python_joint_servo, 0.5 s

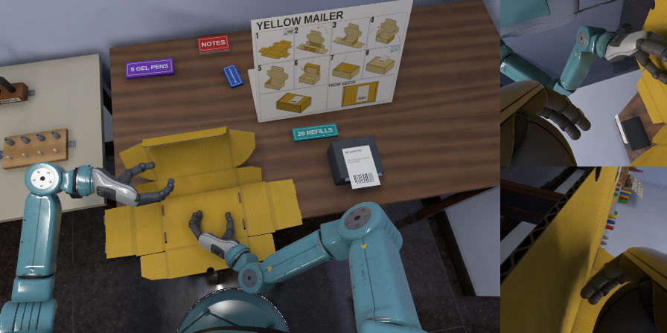R joints 59 23 -125 100 -42 -63 51, 412 -33 790, 85 -10 -51, 17 98 8, 60, tips 9 10 124, 16 84 125, 4 85 125. L joints 35 18 -17 81 99 -88 -140, 489 68 973, 46 -77 -44, 81 57 -15, 56, tips 15 -11 124, 21 -83 126, 4 -82 125. Torso joints 348. Base. Camera 209 -88 1736, 33 -7 -94, -17 -99 1
right.servo_j([1.028, 0.404, -2.175, 1.752, -0.733, -1.108, 0.884])
right.gripper.move(0.060)
right.move_thumb(0.009, 0.010, 0.124)
right.move_index(0.016, 0.084, 0.125)
right.move_middle(0.004, 0.085, 0.125)
left.servo_j([0.611, 0.320, -0.303, 1.417, 1.722, -1.531, -2.450])
left.gripper.move(0.056)
left.move_thumb(0.015, -0.011, 0.124)
left.move_index(0.021, -0.083, 0.126)
left.move_middle(0.004, -0.082, 0.125)
torso.move(0.348)
base.move(0.000, 0.000, 0.000)

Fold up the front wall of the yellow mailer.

right.servo_j([1.060, 0.432, -2.166, 1.822, -0.673, -1.108, 0.828])
right.gripper.move(0.062)
right.move_thumb(0.015, 0.008, 0.125)
right.move_index(0.021, 0.085, 0.125)
right.move_middle(0.004, 0.086, 0.125)
left.servo_j([0.381, 0.425, -0.181, 1.609, 1.863, -1.538, -2.260])
left.gripper.move(0.026)
left.move_thumb(0.015, -0.027, 0.124)
left.move_index(0.021, -0.066, 0.126)
left.move_middle(0.004, -0.065, 0.125)
